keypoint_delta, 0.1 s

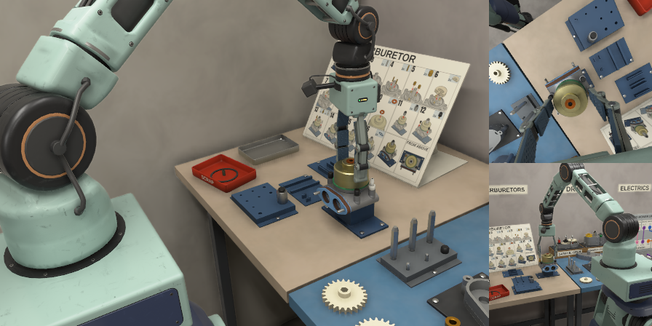R 175 472 880, -1 100 -1, -21 1 98, 80. Base. Camera 610, -4 46 89, 100 9 0

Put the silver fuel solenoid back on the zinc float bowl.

R500494500500500500500500500 B500500500
